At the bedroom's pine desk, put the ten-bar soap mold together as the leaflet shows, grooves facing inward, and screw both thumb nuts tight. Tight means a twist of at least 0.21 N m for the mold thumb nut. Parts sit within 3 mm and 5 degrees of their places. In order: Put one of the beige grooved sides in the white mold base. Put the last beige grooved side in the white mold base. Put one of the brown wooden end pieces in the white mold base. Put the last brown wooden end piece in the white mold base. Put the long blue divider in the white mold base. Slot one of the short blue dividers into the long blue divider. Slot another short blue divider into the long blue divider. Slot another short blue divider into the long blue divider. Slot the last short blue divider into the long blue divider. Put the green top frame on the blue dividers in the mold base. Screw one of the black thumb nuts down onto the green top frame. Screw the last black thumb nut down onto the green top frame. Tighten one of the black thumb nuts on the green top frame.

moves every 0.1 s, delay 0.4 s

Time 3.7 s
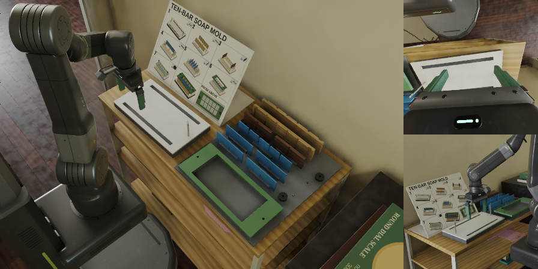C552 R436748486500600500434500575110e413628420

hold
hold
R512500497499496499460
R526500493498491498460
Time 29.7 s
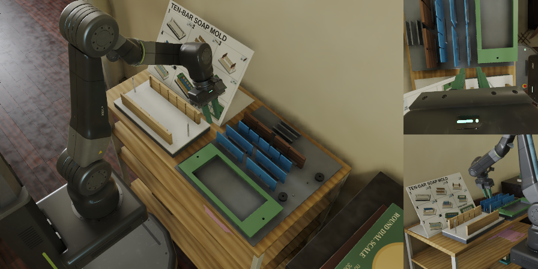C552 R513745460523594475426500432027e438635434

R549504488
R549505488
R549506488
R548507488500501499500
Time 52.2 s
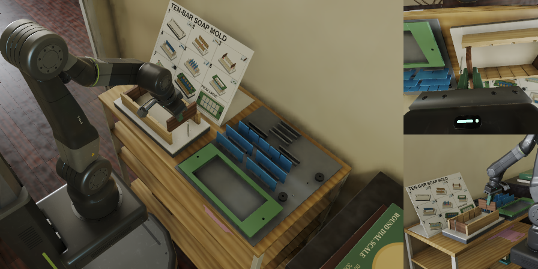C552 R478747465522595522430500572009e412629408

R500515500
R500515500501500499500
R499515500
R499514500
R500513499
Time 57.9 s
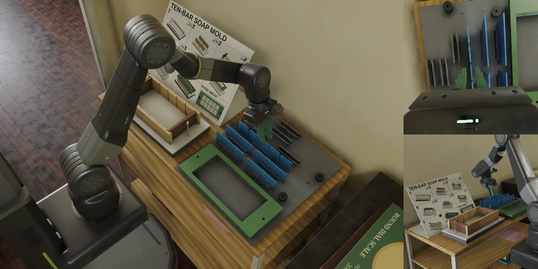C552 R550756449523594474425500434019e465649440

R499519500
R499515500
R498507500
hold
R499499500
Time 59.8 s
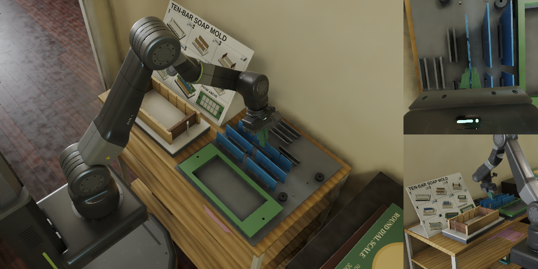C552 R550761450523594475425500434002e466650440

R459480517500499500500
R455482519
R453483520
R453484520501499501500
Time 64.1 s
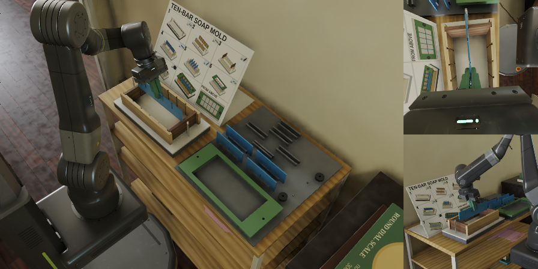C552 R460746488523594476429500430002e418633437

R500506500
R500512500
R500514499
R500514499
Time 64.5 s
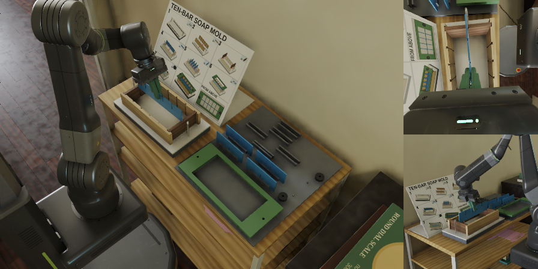C552 R460747488524594475429500430002e418633437

R500515499
R500514500
R500513499
R500510499
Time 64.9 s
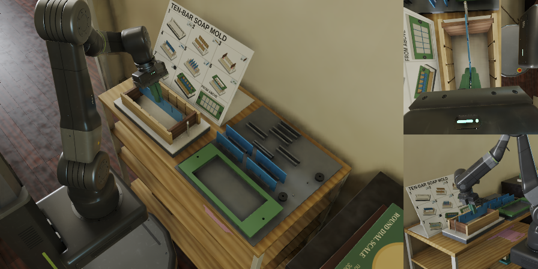C552 R460753488524594475429500430002e418635442

R500505499
hold
hold
R500500500500500500516
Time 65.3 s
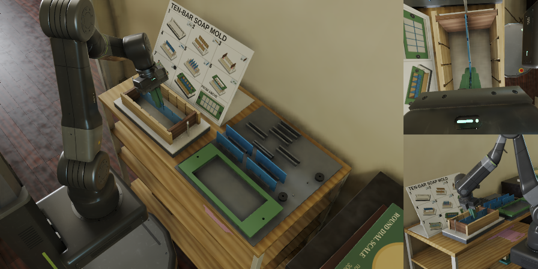C552 R460759488524594475429500430002e419636446

hold
hold
hold
R500500499
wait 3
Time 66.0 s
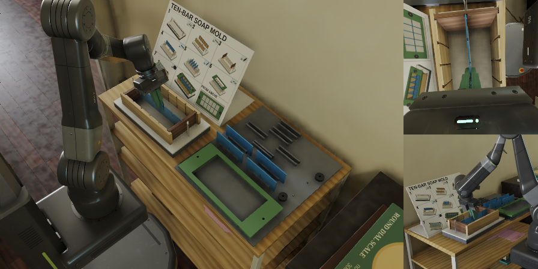C552 R460759488524594475428500430018e419637446

R501489499
R504477498
R512471494
R521471489
R531476486500501500500
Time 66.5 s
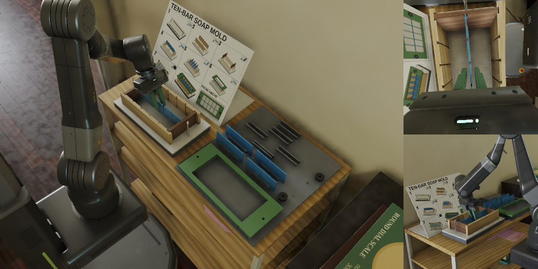C552 R460759488524594475429500430018e419636445

R537483484
R543491481500501500500
R546498479500501500500
R548503478
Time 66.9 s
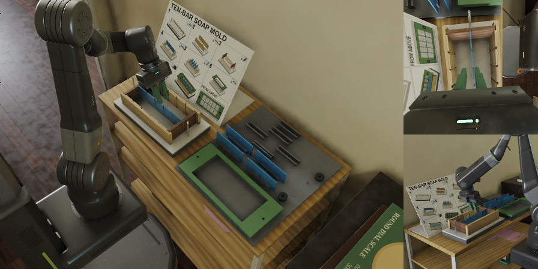C552 R467746485524594476428500430018e420633436

R548505479500501499500
R548507479
R548509479500501499500
R547510479
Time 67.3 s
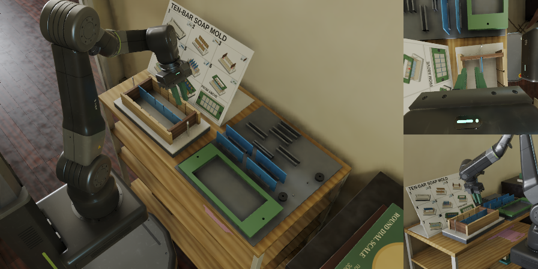C552 R486744477522594475427499431018e427634435

R546512480500501500500
R541513482
R534515485500501499500
R522516490
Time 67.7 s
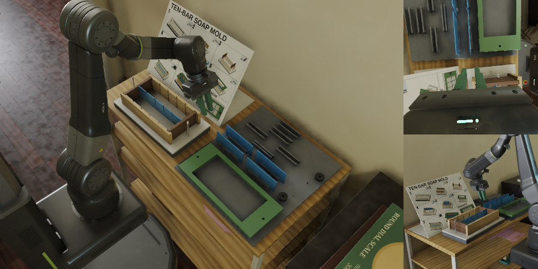C552 R507747468522594475426500433018e438637437

R512515494
R505509497
hold
R499500500
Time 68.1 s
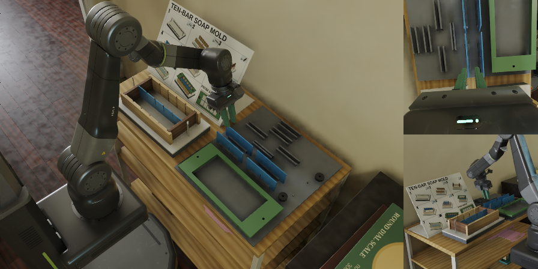C552 R524753461522594475425500434018e449641440

hold
hold
hold
hold
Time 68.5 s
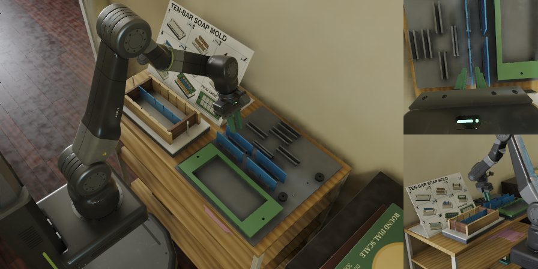C552 R526756460522594475425500434018e451642441

R498499500
hold
R499499499
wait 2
R499509499
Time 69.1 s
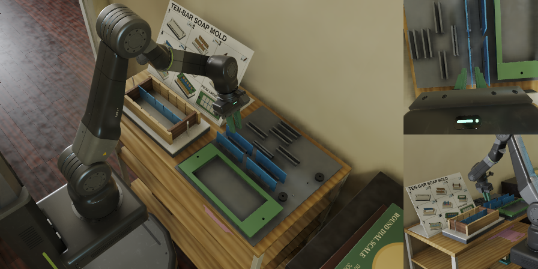C552 R526757460522594475425500434018e451642441

R499517499
R499518500
R499514500
R499508499
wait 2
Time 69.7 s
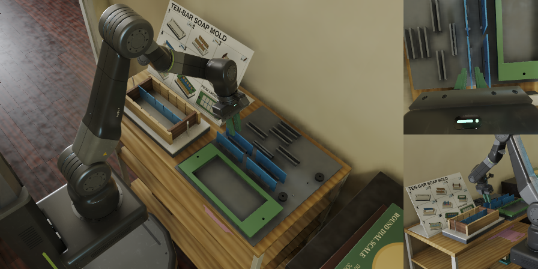C552 R526761460522594475425500434018e454644443

R500499500501500500482
hold
R499499500500500500500
hold
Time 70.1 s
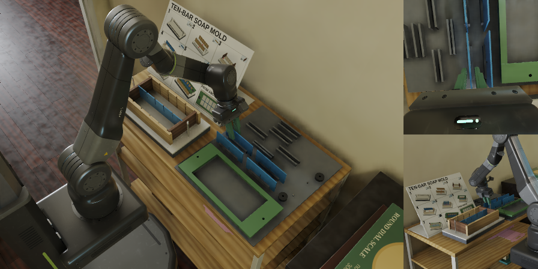C552 R526765460522594475425500434018e455645444

hold
hold
hold
hold
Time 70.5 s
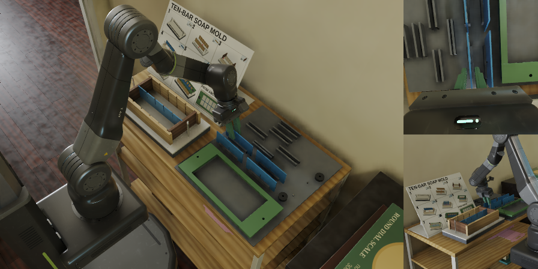C552 R526764460522594475425500434013e455645444

R499488499
R499475500
R494469502500496501500
R488470505500492502500
R480472509501488502500
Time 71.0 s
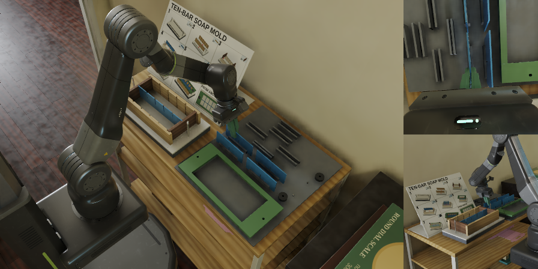C552 R526764460522594475425500434002e454644443

R475475512501484503500
R471479513501482503500
R469484513501482503500
R468487514501482503500
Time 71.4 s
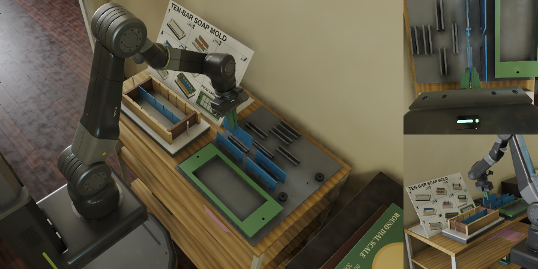C552 R522751461522595477431499428002e444638437

R468490515501481502500
R468492515501481501500
R467493515501481501500
R466494515500481501500
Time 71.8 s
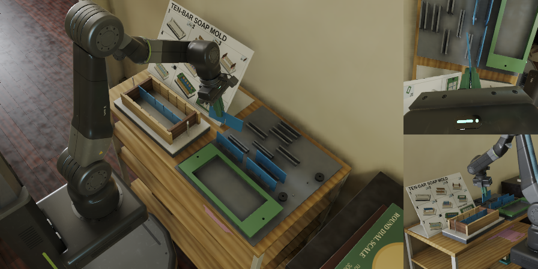C552 R509743467524596485453498412002e433634431

R466495516501482500500
R466497516501482500500
R466497515501481500500
R466497516501481500500
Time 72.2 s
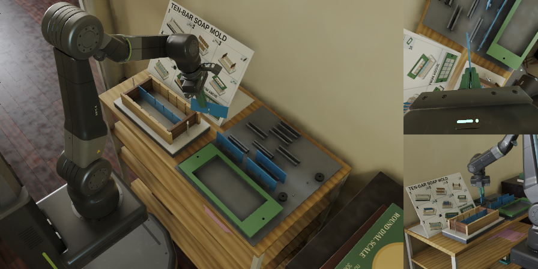C552 R495739474525596493481498402002e424631425

R465498516501481500500
R465498516501481500500
R465498516501481500500
R465498516500481500500
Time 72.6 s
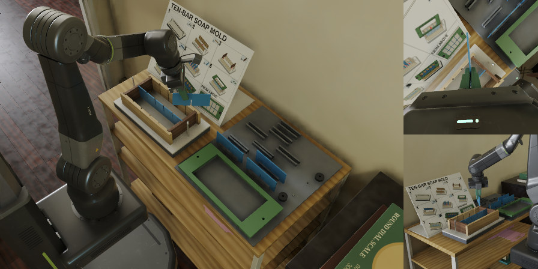C552 R480738481527596501509499400002e417630419

R466498516500482500500
R466499516501482501500
R466501515501482501500
R470504513501484500500
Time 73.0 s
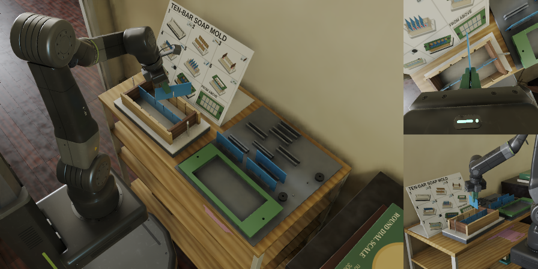C552 R464737488526596510538499407002e414629415

R476507511501487500500
R485511507501492501500
R492513504500495501500
R497508502
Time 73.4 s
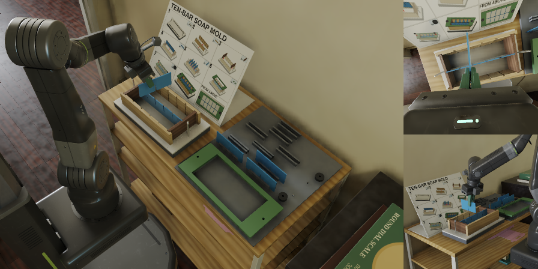C552 R449737495523596517561499421002e413629413

hold
hold
hold
hold
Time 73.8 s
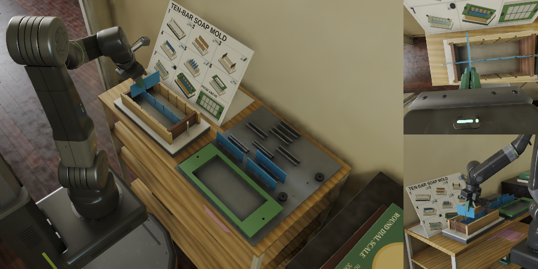C552 R443742498520596520570500428002e413629416

hold
R501500499
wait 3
R501503500
R501505500
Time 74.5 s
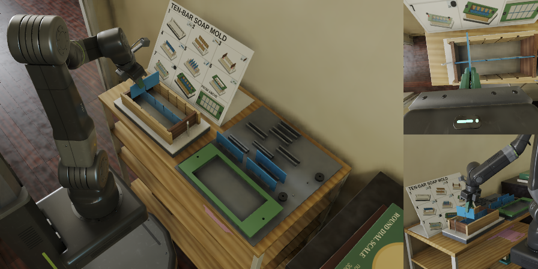C552 R443742498520596520570500429002e413629416

R501505500
R501504499
R501503500
R501502501
R501501501
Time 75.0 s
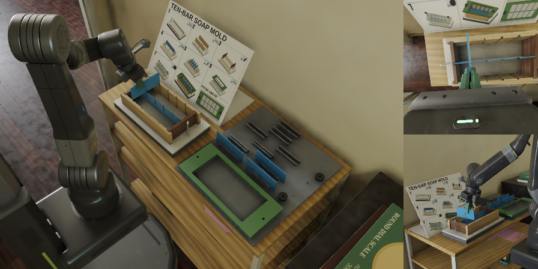C552 R444744498520596520570500429002e413630418

R501501500501500499500
R500501500
R500502499501500499500
R499503499502500498500
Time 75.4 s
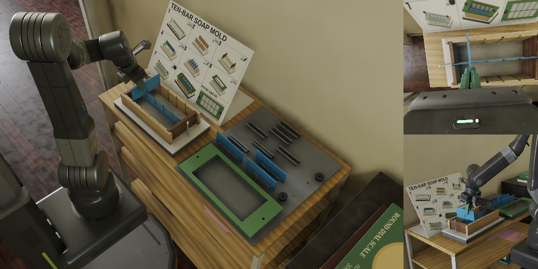C552 R444745499520596520570500429002e413630419

R499503498503500498500
R499502499
hold
hold
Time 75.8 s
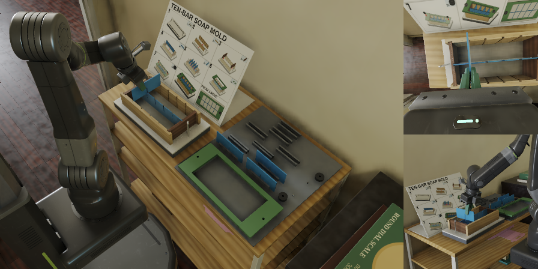C552 R444746498522595522570500428002e413630419

hold
R501505499500500499500
R501512499
R500515500
R500515500
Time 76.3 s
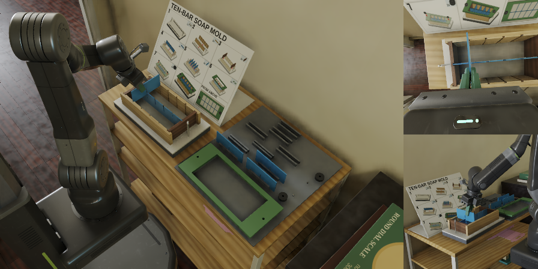C552 R444747498523594523570501429002e413630419

R500515500
R500515499
R499513499
R499511500
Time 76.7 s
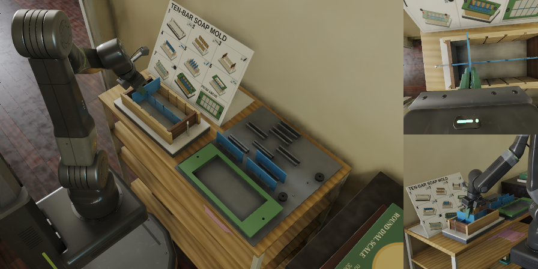C552 R444752498524594523570500428002e413630425

R500506500
R500502499500500501500
hold
hold
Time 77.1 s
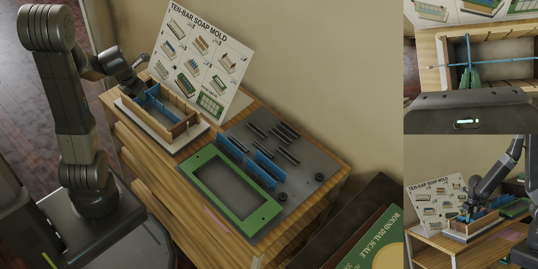C552 R443758498524594523570500428002e413632431

R500501499499500500516
hold
hold
hold
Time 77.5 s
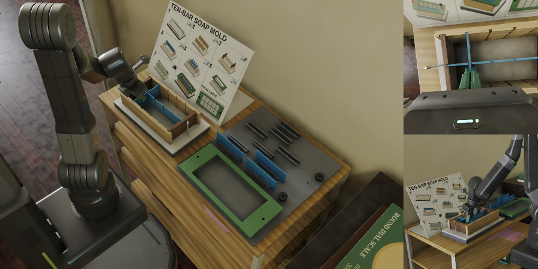C552 R443759498524594524570500428002e413632431

hold
hold
R502488499
R504475498500502500500
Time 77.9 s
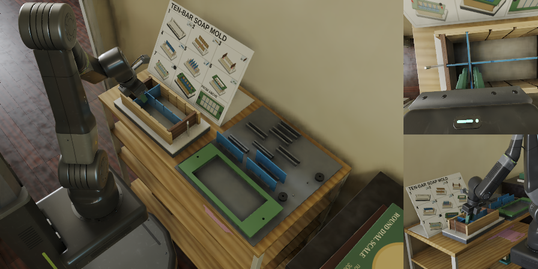C552 R443759498524594523570500428018e413632431

R510469493500506501500
R518470488500509502500
R524478485499512502500
R528487483499514501503
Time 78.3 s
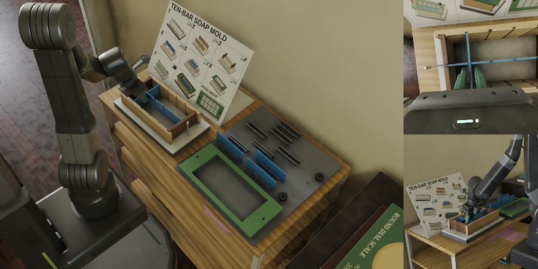C552 R444756498524594523570500428018e413631426

R535493479499516500500
R540496475499517500500
R543498474500518500500
R544500474500519499500
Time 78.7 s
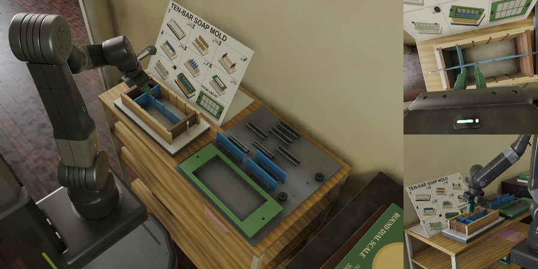C552 R452745493524595519558501418018e413629416

R544502473499519499500
R544502472499519499500
R544502472499519498500
R544503472499519498500
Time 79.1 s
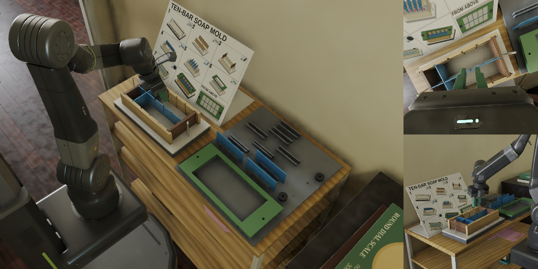C552 R470743482527595512535501406021e415629416

R544504472499519498500
R544504473499519498500
R544504473499519499500
R545504472499519499500
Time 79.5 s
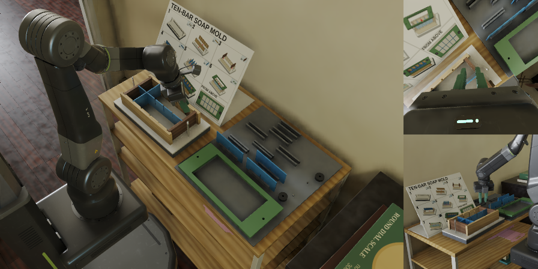C552 R489744470530595502507500400021e421630420

R544505472499519498500
R543505472499519498500
R544504473499519498500
R544504473499519498500
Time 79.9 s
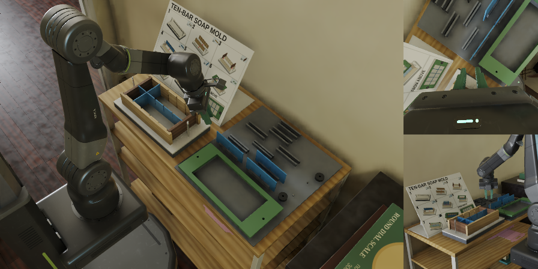C552 R508746458530595493478500402021e432632426

R543506472499519498500
R542507473500519498500
R538509476500517499500
R532511480499514499500
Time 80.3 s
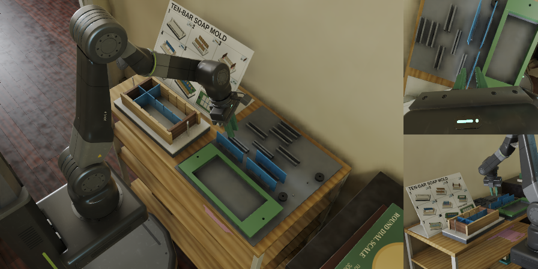C552 R528748446528594483451499413021e446637429

R521513486499509499500
R511514492500505499500
R504508497
R501502499
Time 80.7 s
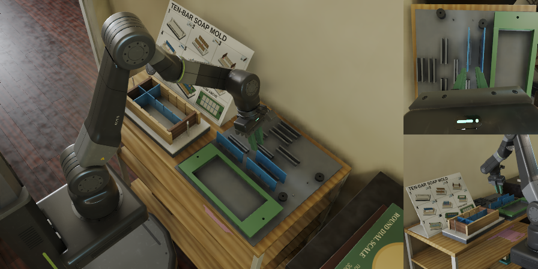C552 R545751435524594476430500429021e461643431

hold
hold
hold
hold
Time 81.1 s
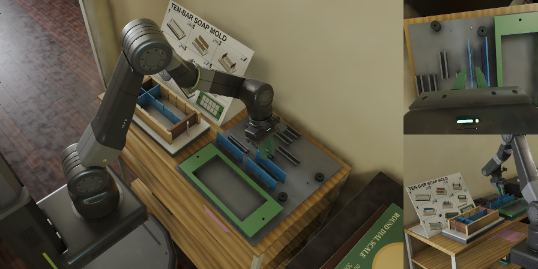C552 R550756432523594474425500434021e465646431

R498499500
hold
R498499501
hold
R499499500
hold
R499505499
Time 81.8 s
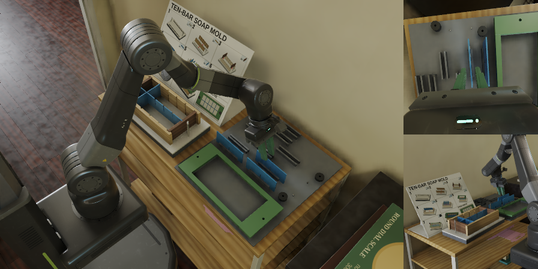C552 R550756432523594474425500434021e465646431

R499514500499501500500
R499519500
R499517500500500500500
R499511500
hold
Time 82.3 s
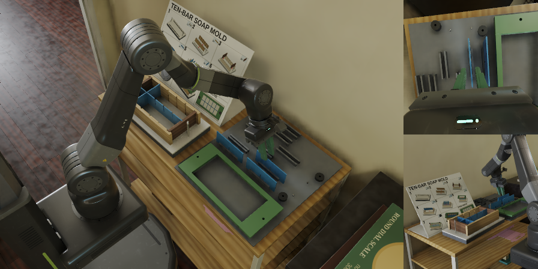C552 R550758432523594474425500434021e466647432

hold
R499499500500500500479
hold
hold
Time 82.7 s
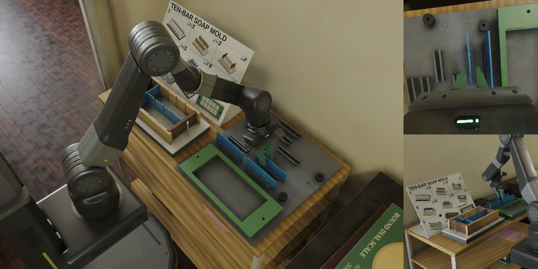C552 R550765433523594474425500434021e469649433

hold
hold
hold
hold
hold
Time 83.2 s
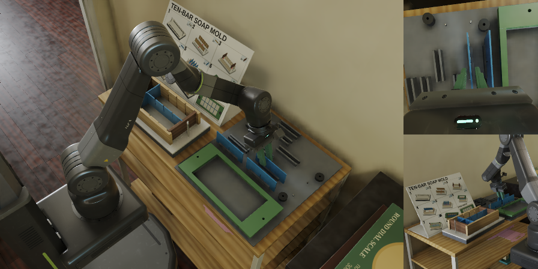C552 R550765433522594473425500434003e469649433

R499487499
R498474500
R493466504500497500500
R486465508500493500500
R475468514500489501500
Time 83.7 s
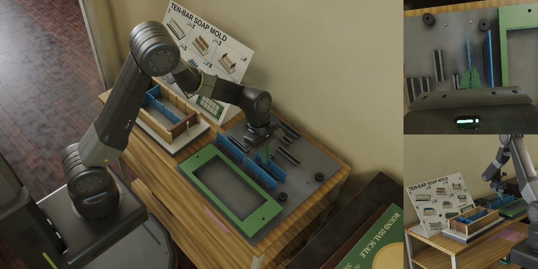C552 R550763432522594473425499434002e468648433

R466473520501484501500
R461480523501482502500
R460485523500482502500
R460489523500481502500
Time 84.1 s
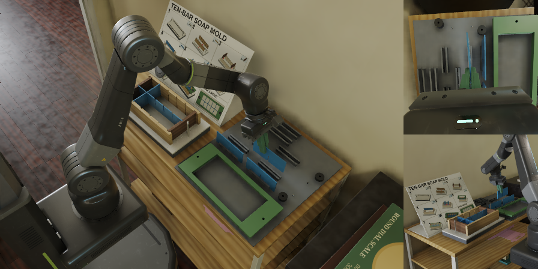C552 R544748436525594476432499427002e456641430

R460490523501481502500
R460490523501481502500
R460491524501481502500
R459491524501481502500
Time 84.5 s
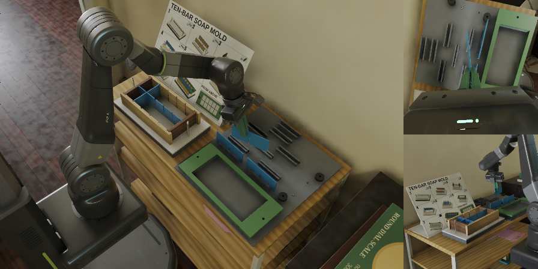C552 R527741446528595484455498411002e440634426

R459491523501481502500
R460491523501481502500
R460492524501481502500
R460492524501482502500
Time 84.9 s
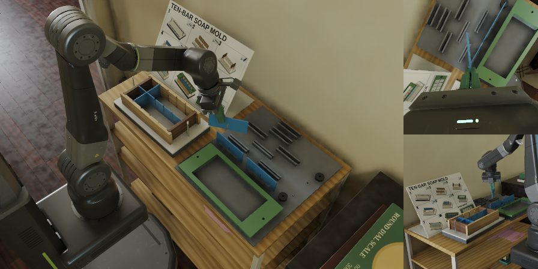C552 R509737457530595493483498402002e426631421

R459493524501482502500
R459494523501481502500
R459495523501481501500
R460497524501481501500
